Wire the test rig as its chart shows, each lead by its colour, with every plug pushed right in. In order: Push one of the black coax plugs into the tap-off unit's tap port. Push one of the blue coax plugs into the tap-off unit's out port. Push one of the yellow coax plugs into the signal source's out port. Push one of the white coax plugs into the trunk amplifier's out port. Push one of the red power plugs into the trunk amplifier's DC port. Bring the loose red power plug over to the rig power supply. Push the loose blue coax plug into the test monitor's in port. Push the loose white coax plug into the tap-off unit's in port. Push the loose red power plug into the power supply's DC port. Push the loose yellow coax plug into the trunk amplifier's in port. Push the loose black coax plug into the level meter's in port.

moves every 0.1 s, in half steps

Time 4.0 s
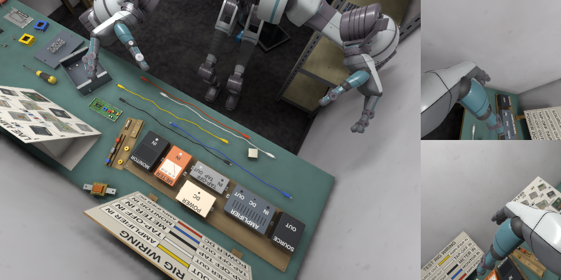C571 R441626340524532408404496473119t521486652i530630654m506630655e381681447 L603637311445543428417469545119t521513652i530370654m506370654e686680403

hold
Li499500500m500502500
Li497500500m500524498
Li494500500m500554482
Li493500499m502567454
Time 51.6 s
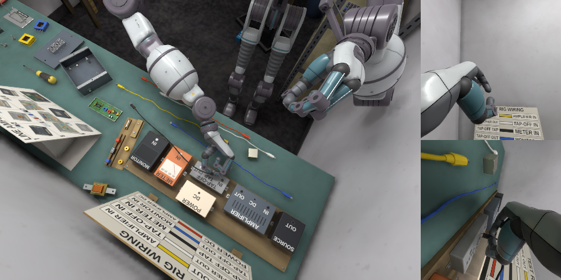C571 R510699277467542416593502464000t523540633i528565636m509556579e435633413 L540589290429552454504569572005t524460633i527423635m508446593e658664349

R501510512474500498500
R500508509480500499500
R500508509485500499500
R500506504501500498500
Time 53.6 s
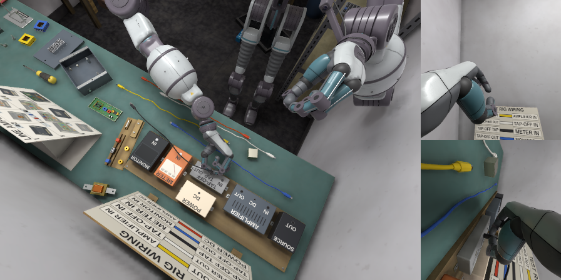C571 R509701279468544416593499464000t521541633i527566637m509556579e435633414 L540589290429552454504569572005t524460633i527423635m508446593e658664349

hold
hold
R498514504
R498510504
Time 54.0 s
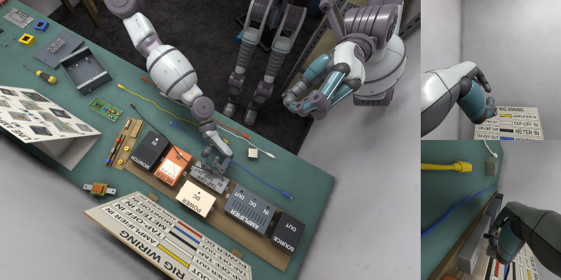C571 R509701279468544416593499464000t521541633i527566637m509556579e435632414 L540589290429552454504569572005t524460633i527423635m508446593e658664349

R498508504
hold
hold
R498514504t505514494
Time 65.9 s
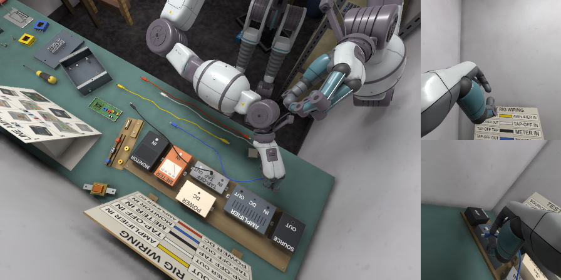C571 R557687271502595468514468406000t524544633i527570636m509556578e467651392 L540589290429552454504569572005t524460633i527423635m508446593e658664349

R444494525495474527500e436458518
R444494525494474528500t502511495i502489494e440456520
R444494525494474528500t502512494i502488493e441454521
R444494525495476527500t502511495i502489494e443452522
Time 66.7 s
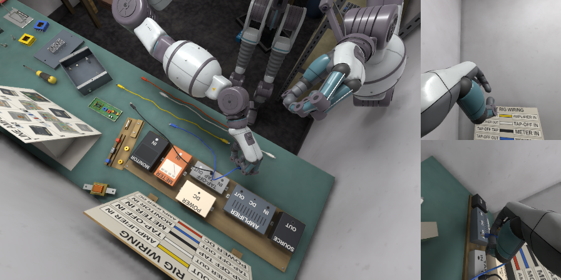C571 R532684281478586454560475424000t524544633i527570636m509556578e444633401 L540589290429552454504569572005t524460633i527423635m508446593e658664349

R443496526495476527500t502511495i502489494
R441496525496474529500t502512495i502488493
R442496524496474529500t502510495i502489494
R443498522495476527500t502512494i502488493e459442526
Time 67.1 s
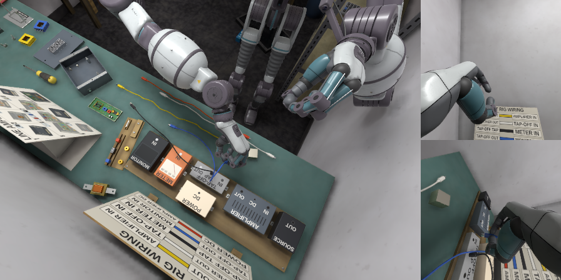C571 R519683286470578445576485437000t524544633i527570636m509556578e434623407 L540589290429552454504569572005t524460633i527423635m508446593e658664349

R442504519495476527500t502511495i502489494e464444526
R441506514494474528500t502509496i502490495
R440512507494474528500t502508496i502491495
R441518500495476527500t502507497i502493496
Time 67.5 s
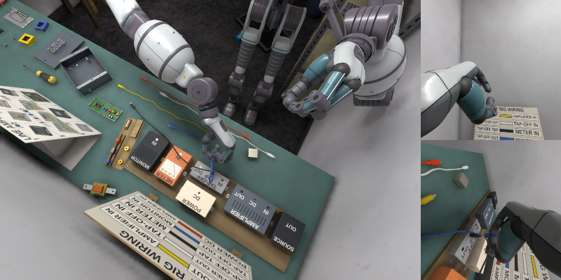C571 R507685288466569436588499453000t524544633i527570636m509556578e428613412 L540589290429552454504569572005t524460633i527423635m508446593e658664349

R445520498496478525500t501506497i501494496
R453516495498482521500t501505498
R465512497499486515500
R479508498499490511500
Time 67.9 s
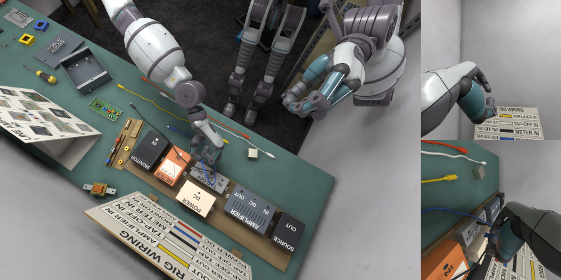C571 R498688287466562430593510464000t524544633i527570636m509556578e425607414 L540589289429552454504569572005t524460633i527423635m508446593e658664349

R489504499i501494497
hold
hold
hold
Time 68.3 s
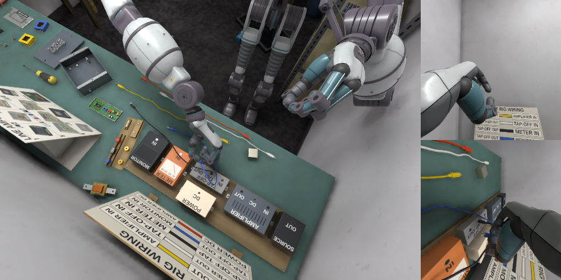C571 R498688287466562429593511465000t524544633i527570636m509556578e425606413 L540589290429552454504569572005t524460633i527423635m508446593e658664349

hold
hold
hold
hold
R500502500
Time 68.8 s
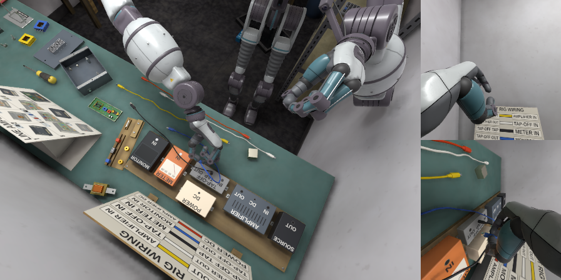C571 R498688287466562429593511465000t524544633i527570636m509556578e425606413 L540589290429552454504569572005t524460633i527423635m508446593e658664349

R500512500503500499500
R501524503507500499500
R500536500509502500500
R501540498509502500500
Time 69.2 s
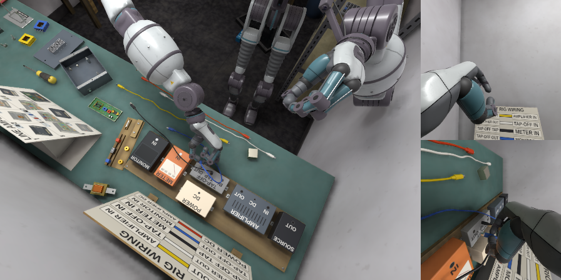C571 R498692287465564432593512465000t524544633i527570636m509556578e426606411 L540589290429552453504569572005t524460633i527423635m508446593e658664349

R500536496507500499500
R502518492
R501506494
hold
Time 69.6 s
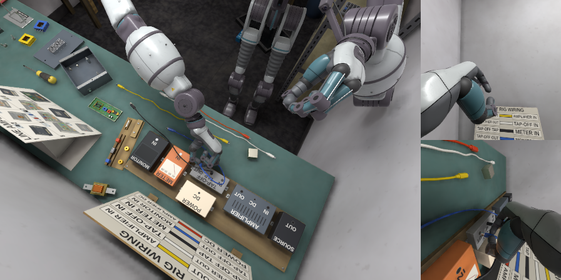C571 R498697286466567434593513465000t524544633i527570636m509556578e428607409 L540589289429552453504569572005t524460633i527423635m508446593e658664349

hold
hold
hold
R499504497
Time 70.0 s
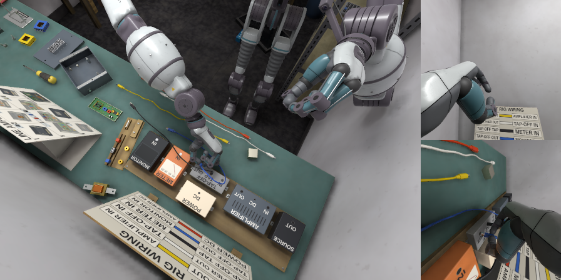C571 R498697286466567434593513465000t524544633i527570636m509556578e428607409 L540589290429552454504569572005t524460633i527423635m508446593e658664349

R497508496
R499512493
R501510489
R502508488
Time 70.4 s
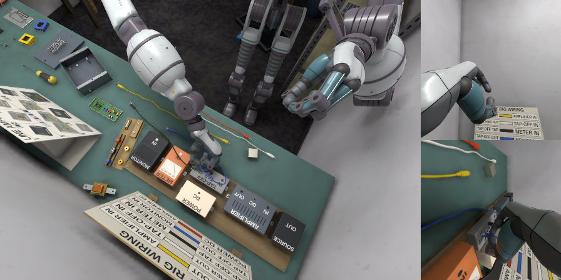C571 R498699284466566434593513465000t524544633i527570636m509556578e429608408 L540589290429552454504569572005t524460633i527423635m508446593e658664349

R501506489498502499500
R501506494494500499500
R502506496491500500500
R501506498485500499500t501506497
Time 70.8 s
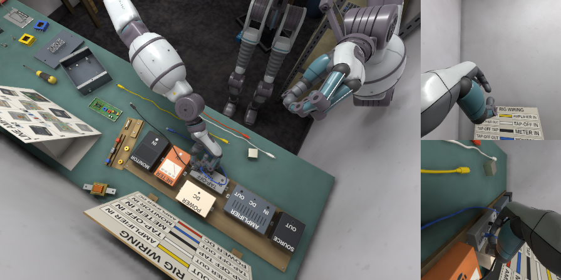C571 R498700283466564431593511464000t524543633i527569636m509556578e429612409 L540589290429552454504569572005t524460633i527423635m508446593e658664349

R500506500477500497500t501508497i501493496
R500508504471500496500t502509496i502492495e503596567
R499508506468500497500t502511496i502491495e509602573
R500506509466500496500t502512495i502489494e516604576
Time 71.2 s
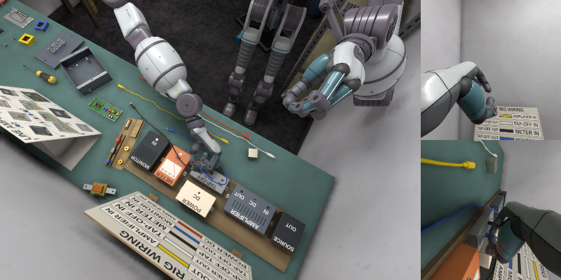C571 R498700283467551420593502463000t523544633i528569636m509556578e430628420 L540589290429552454504569572005t524460633i527423635m508446593e658664349

R502508513468500497500t502513494i502488493e526612579
R502508513471500496500e536614581
R502508510474500498500e546610576
R502508510479500498500e548596567
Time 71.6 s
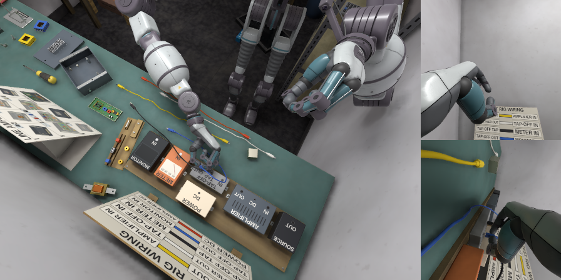C571 R498700284469536412593492464000t522544633i527569636m509556578e435647434 L540589290429552454504569572005t524460633i527423635m508446593e658664349

R502508508485500499500e541572551
R502506505498500499500e506510510
R501504503513500500500e471450469
R500502500523500499500
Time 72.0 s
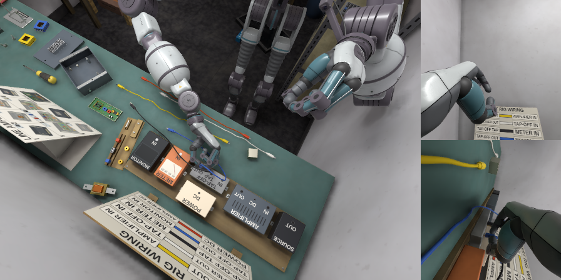C571 R498700285469538413593493464000t522544633i527569636m509556578e436650436 L540589290429552453504569572005t524460633i527423635m508446593e658664349

R500502500523500499500t504511495i502489494
R502502501516500500500t504509496i502490494
R501504503t504511495
Rt504512494i502488493
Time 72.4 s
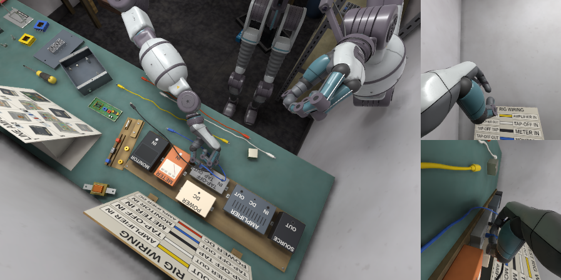C571 R498701285469545417593496463000t523544633i527569636m509556578e431638429 L540589290429552454504569572005t524460633i527423635m508446593e658664349

hold
hold
hold
R499508502t505514493i503486491
R499512502t505515493
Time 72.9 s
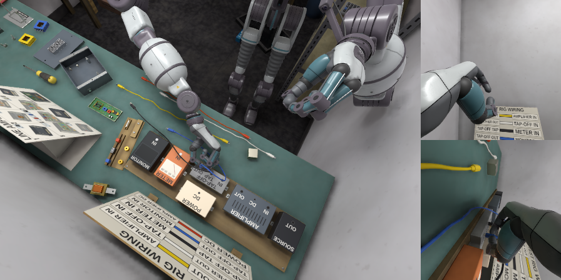C571 R498701285469545417593496463000t523544633i527569636m509556578e431638429 L540589290429552454504569572005t524460633i527423635m508446593e658664349

R499516502
R501520503
R501522503
R500520500
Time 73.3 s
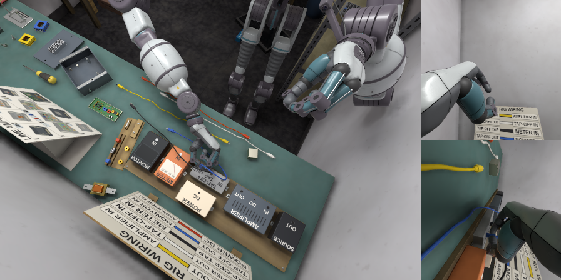C571 R498702285469545417593496463000t522545633i527569636m509556578e432639429 L540589290429552454504569572005t524460633i527423635m508446593e658664349

hold
Rt504514493
R502510501
R502506501
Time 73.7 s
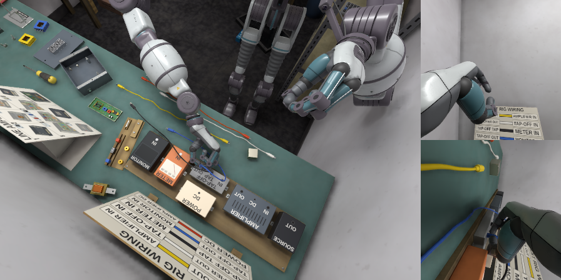C571 R498703285469546417593496463000t521545633i527569636m509556578e432640429 L540589290429552454504569572005t524460633i527423635m508446593e658664349

R502504501
hold
hold
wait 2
Rt502507497i501492496
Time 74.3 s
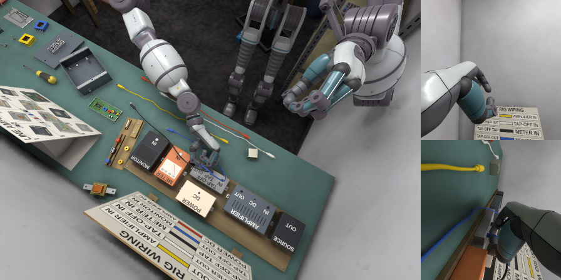C571 R498703285469546417593496463000t522545633i527569636m509556578e432639429 L540589290429552453504569572005t524460633i527423635m508446593e658664349

Rt499500500i500499500
Rt500499500i500501500
hold
Rt501499500i500502500
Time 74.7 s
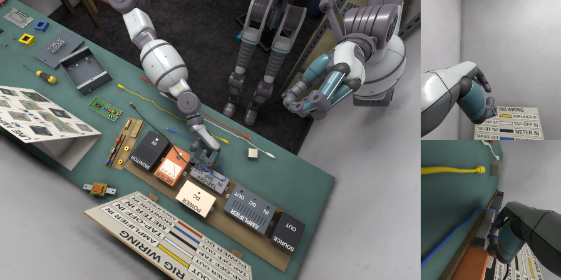C571 R498703286469546417593496463000t521543633i527570636m509556578e432640429 L540589290429552453504569572005t524460633i527423635m508446593e658664349

Rt501498500i500502500
R500498500t500494501i499505500m500500501
Rt502494500i499506499m500499506
Rt503494500m500497509
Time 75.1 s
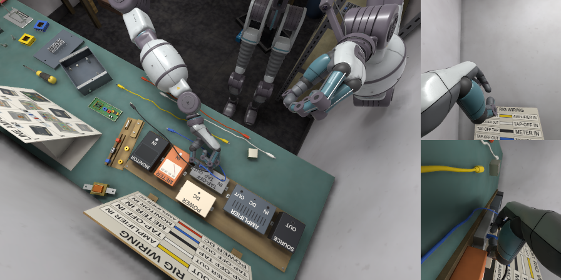C571 R498703286469546417593496463006t522540633i526576636m509555582e432640429 L540589290429552453504569572005t524460633i527423635m508446593e658664349

Rt504495500i500502499m500498509
Rm500500507
Rm500501506
R498502508t503496502
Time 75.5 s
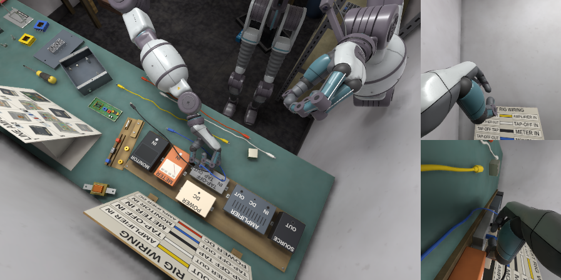C571 R499702285469546417593496463007t523538632i526577635m509554591e432639429 L540589290429552453504569572005t524460633i527423635m508446593e658664349

R501498514t504496502
R505492525
R510484537
R516476547499502497500t502500501
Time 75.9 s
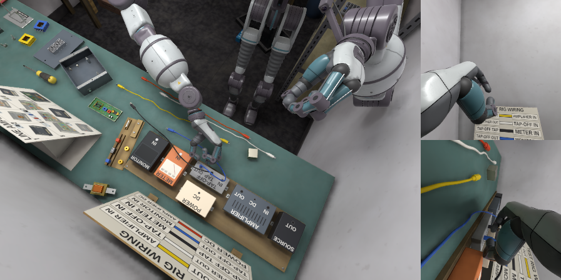C571 R500700291469546417593496463011t527535634i526577635m509555592e430638432 L540589290429552454504569572005t524460633i527423635m508446593e658664349

R521468550501502494500t499502500
R519468546503506490500t498504499e484484526
R516470538506510485500t497505499
R513482527509514480500
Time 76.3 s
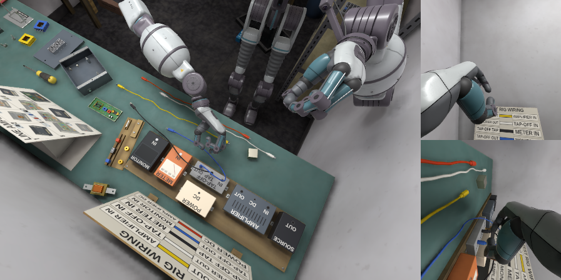C571 R503694300468551420590490458007t525539633i526577635m509555592e427635437 L540589290429552454504569572005t524460633i527423635m508446593e658664349

R510490519510518473500
R507496513509520471500
R505498512510522469500
R506496510511522470500
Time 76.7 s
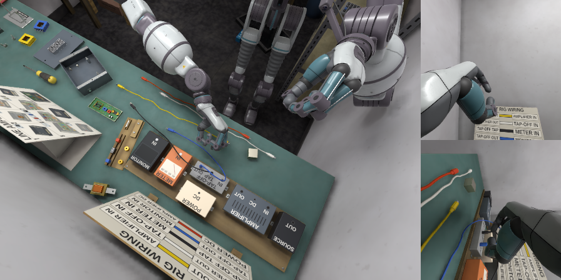C571 R505693303469563429579476444005t524540633i526577635m509555592e428639440 L540589290429552454504569572005t524460633i527423635m508446593e658664349

R508496511511522470500
R508498511510522469500
R505500512510522469500
R505498512510522469500
